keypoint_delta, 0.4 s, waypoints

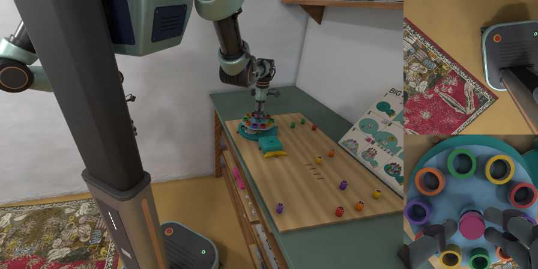R 258 509 948, 0 100 0, -28 0 -96, 26, tips 0 -22 146, 12 21 146, -12 21 146. L -374 498 864, 0 100 0, 75 0 -66, 126, tips 0 75 145, 12 -74 147, -12 -74 147. Base. Camera 608, -2 54 84, 100 4 0

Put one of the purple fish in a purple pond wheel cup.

R521467458499499496503499504t500502499i500498500m500499500 L500500500500500500500500500 B500500500
